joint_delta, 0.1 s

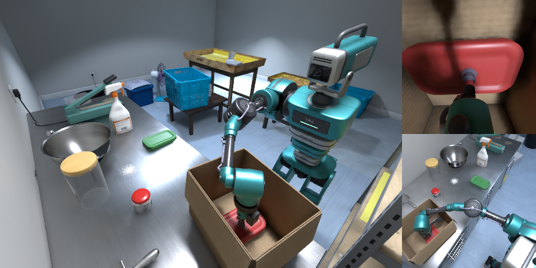R joints 118 -2 -120 44 -62 76 -50, 528 45 30, 0 0 -100, -100 -1 0, 0. Torso joints 442. Camera 845 216 583, -54 -63 -55, -76 64 1

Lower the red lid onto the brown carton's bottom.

R497498499496499499499500
